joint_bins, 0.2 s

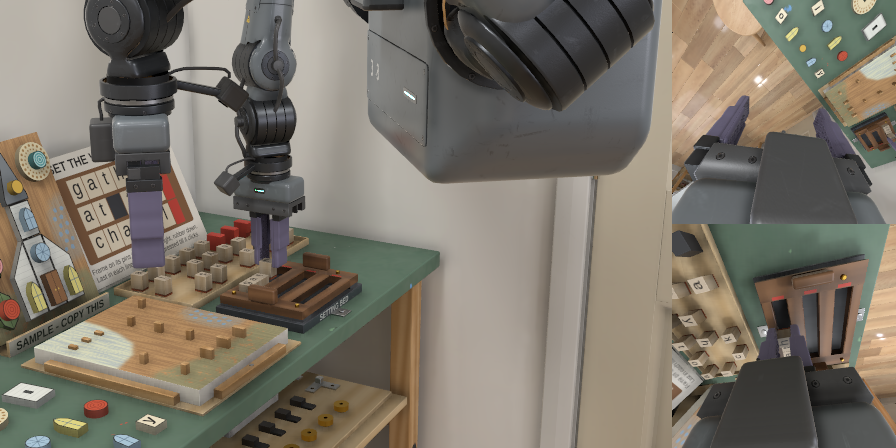R joints -20 119 -59 122 -8 -5 -126, 138 -546 62, 0 0 -100, -78 63 1, 19. L joints 138 -7 -122 119 -35 26 -146, 317 -46 268, 0 0 -100, 0 -100 0, 94. Torso joints 592. Base. Camera 319 927 587, -18 -94 -31, -98 19 0

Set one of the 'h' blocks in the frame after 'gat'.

127 125 131 127 126 126 128 1 128 128 128 128 128 128 128 255 128 128 128 128
